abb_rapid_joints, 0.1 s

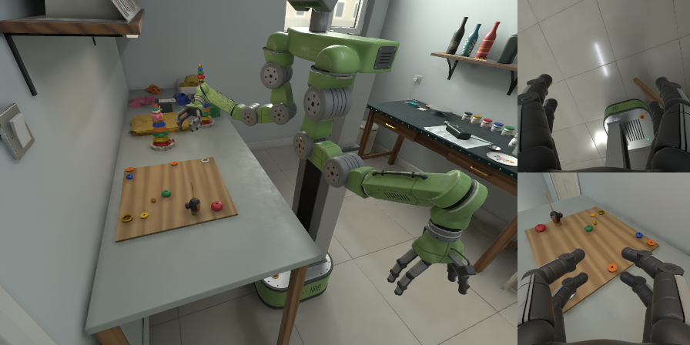R joints 49 -18 78 48 125 -142 67, 482 -325 176, 52 74 -42, 82 -58 0, 45, tips 18 -31 146, 18 31 147, -18 30 147, -18 -31 147. L joints 96 -13 88 45 53 -138 115, 29 659 124, -2 19 -98, 93 -36 -9, 126, tips 18 74 147, 18 -74 147, -18 -74 147, -18 74 147. Torso joints 644. Base. Camera 556 833 664, -31 -77 -56, -94 35 4
T_ROB_R: MoveAbsJ [49.3,-17.6,78.4,47.8,125.0,-142.1,67.2], vmax, fine, tool0;
T_ROB_R: g_MoveTo 45.5;
T_ROB_R: Set_thumb [18.4,-30.9,146.5];
T_ROB_R: Set_index [18.4,30.5,146.8];
T_ROB_R: Set_middle [-18.4,30.3,146.9];
T_ROB_R: Set_ring [-18.4,-30.6,146.8];
T_ROB_L: MoveAbsJ [96.3,-13.5,87.5,45.0,52.6,-138.4,115.1], vmax, fine, tool0;
T_ROB_L: g_MoveTo 126.1;
T_ROB_L: Set_thumb [18.4,74.0,146.6];
T_ROB_L: Set_index [18.4,-74.1,146.5];
T_ROB_L: Set_middle [-18.4,-74.1,146.5];
T_ROB_L: Set_ring [-18.4,74.1,146.5];
Set_torso [643.9];
Set_base [0.0,0.0,0.0];

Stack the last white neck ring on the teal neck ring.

T_ROB_R: MoveAbsJ [48.3,-27.3,78.3,53.7,123.9,-142.1,62.9], vmax, fine, tool0;
T_ROB_R: g_MoveTo 45.7;
T_ROB_R: Set_thumb [18.4,-31.0,147.1];
T_ROB_R: Set_index [18.4,30.9,146.9];
T_ROB_R: Set_middle [-18.4,30.6,146.9];
T_ROB_R: Set_ring [-18.4,-31.0,146.9];
